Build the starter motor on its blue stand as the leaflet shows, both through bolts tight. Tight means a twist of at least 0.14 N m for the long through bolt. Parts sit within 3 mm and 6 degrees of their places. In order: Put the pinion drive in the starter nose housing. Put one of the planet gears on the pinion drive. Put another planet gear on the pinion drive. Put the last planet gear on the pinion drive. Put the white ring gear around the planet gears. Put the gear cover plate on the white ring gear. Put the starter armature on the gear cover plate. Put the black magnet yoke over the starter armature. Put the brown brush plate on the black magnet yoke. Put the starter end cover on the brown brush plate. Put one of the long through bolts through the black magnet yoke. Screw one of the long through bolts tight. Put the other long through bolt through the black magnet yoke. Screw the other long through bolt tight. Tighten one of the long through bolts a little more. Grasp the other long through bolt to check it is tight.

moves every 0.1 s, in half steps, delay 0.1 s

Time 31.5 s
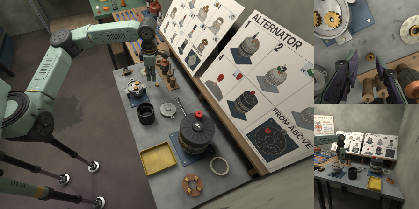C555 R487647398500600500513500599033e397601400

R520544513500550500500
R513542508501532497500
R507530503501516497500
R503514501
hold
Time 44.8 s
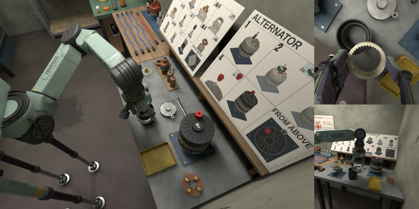C555 R479635337508599512585499448068e413591394

R462502609e396506521
R465506610e397496511
R465506607e409506507
R468510603
R472516595
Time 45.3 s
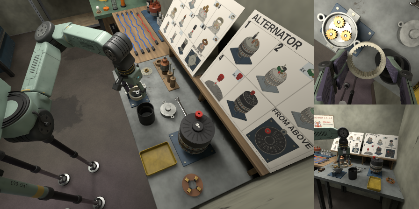C555 R469636366508599512585500448068e386593399

R479518569
R485516543
R494510521
R499504506
hold
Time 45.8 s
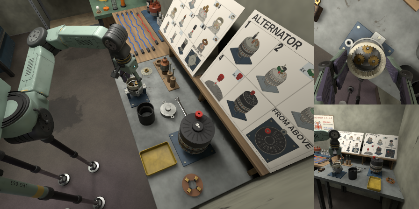C555 R464640382508599512585500448068e375598400

hold
hold
R503502501500502500500
R504506502
R503510501
R500510500
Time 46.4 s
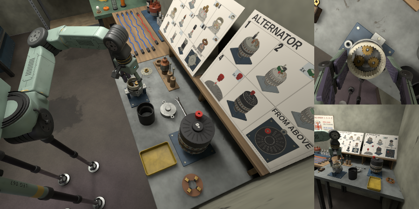C555 R465641383507599513585500447068e375599400

R500508500
R500508500
R500510500
R500510500
R500510500
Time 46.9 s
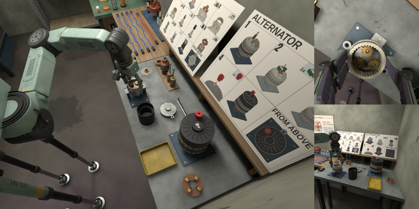C555 R465643383508599513585500447068e375600400

R500508500
hold
R500502500
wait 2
R500502500500500500510
R500502500500500500508
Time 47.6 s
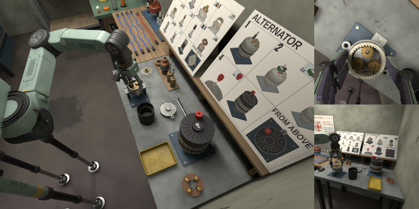C555 R465644383508599512585500447068e375601401

hold
hold
R501486504
R502462511e501474494
R509458535497500502500e499452488
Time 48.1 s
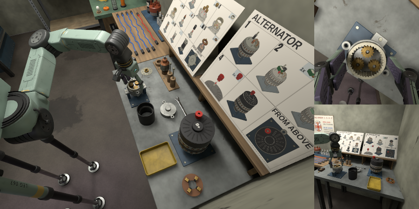C555 R465644383508599512585500447076e375600401

R518476570493498504500e506464491
R524504594492496506460
R527526602491496504500
R526540600492498503500
R524548597495498503500
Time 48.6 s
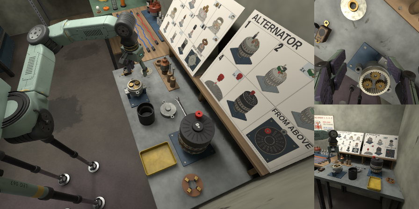C555 R470640401504600506586500449072e378596400

R524550590495498503500
R521554587495498503500
R516550568497498502500
R511540546498498501500
R507528524
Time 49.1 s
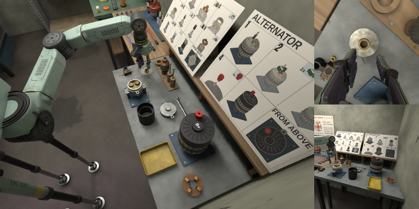C555 R475653424501600500587499450037e388604402

R504514509
hold
hold
hold
R501516502501496502500
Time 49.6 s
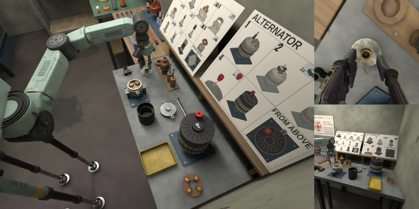C555 R476657427500600500587499451036e390606402

R499530503501494502500
R499534503
R500526500500500500482
R500514500500502500500
R500504500500504500500
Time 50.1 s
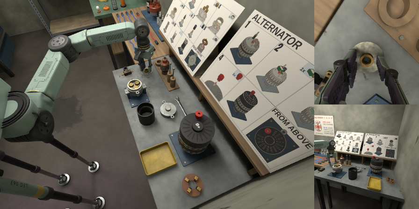C555 R476663428500600500588500453035e390609402

hold
hold
R499478496
R498452489500500500493
R494432473
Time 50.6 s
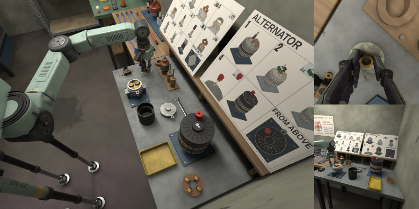C555 R476662427500600500587500451024e390608402

R488424453
R484428436
R481438424
R479450418
R478456412
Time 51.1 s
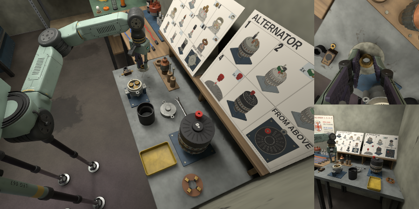C555 R473644414500600501587500451024e385599401

R478466409
R478474405
R479488411
R481502421498500501500
R487516444
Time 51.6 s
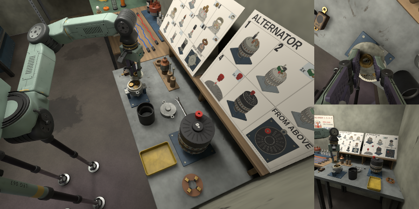C555 R467636391500600501587501451024e379593399

R492522469
R497516488
hold
hold
R500500500
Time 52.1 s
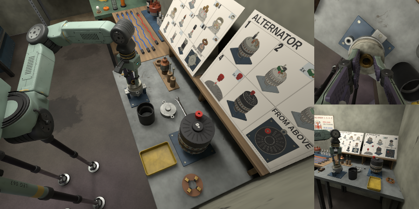C555 R465639383500600500587501452024e378594399

R500504500
R500508500
R500510500
R500510500
R500506500
hold
